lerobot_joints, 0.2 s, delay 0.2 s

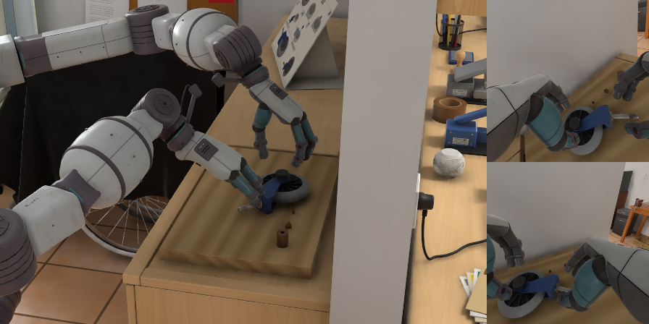R joints 118 45 -73 114 -138 88 -60, 839 -122 99, 40 41 -82, 71 -71 0, 47, tips 21 24 153, 29 92 155, 6 92 155. L joints 134 26 -86 82 73 -70 41, 907 -16 128, -1 0 -100, -95 32 0, 59, tips 21 -19 153, 30 -97 154, 6 -98 154. Torso joints 285. Camera 984 -1634 916, -9 89 -45, 100 10 0
{"right_j1.pos": 117.8, "right_j2.pos": 45.2, "right_j3.pos": -72.7, "right_j4.pos": 113.7, "right_j5.pos": -137.6, "right_j6.pos": 87.7, "right_j7.pos": -60.0, "right_grip.pos": 40, "right_thumb_x.pos": 21.0, "right_thumb_y.pos": 24.2, "right_thumb_z.pos": 153.2, "right_index_x.pos": 29.4, "right_index_y.pos": 92.1, "right_index_z.pos": 154.8, "right_middle_x.pos": 5.7, "right_middle_y.pos": 92.0, "right_middle_z.pos": 154.8, "left_j1.pos": 134.3, "left_j2.pos": 26.0, "left_j3.pos": -85.8, "left_j4.pos": 82.5, "left_j5.pos": 73.1, "left_j6.pos": -70.1, "left_j7.pos": 41.3, "left_grip.pos": 49, "left_thumb_x.pos": 21.4, "left_thumb_y.pos": -18.8, "left_thumb_z.pos": 153.2, "left_index_x.pos": 29.6, "left_index_y.pos": -97.5, "left_index_z.pos": 154.3, "left_middle_x.pos": 6.1, "left_middle_y.pos": -97.9, "left_middle_z.pos": 154.2, "t1.pos": 284.8}

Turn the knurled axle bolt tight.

{"right_j1.pos": 122.1, "right_j2.pos": 45.2, "right_j3.pos": -69.8, "right_j4.pos": 116.5, "right_j5.pos": -132.4, "right_j6.pos": 93.4, "right_j7.pos": -60.3, "right_grip.pos": 50, "right_thumb_x.pos": 21.0, "right_thumb_y.pos": 17.9, "right_thumb_z.pos": 153.2, "right_index_x.pos": 29.4, "right_index_y.pos": 98.1, "right_index_z.pos": 154.7, "right_middle_x.pos": 5.7, "right_middle_y.pos": 98.4, "right_middle_z.pos": 154.8, "left_j1.pos": 138.0, "left_j2.pos": 27.2, "left_j3.pos": -83.5, "left_j4.pos": 85.1, "left_j5.pos": 76.0, "left_j6.pos": -74.8, "left_j7.pos": 41.9, "left_grip.pos": 50, "left_thumb_x.pos": 21.6, "left_thumb_y.pos": -17.8, "left_thumb_z.pos": 153.2, "left_index_x.pos": 29.5, "left_index_y.pos": -98.2, "left_index_z.pos": 154.3, "left_middle_x.pos": 6.2, "left_middle_y.pos": -98.5, "left_middle_z.pos": 154.1, "t1.pos": 285.2}
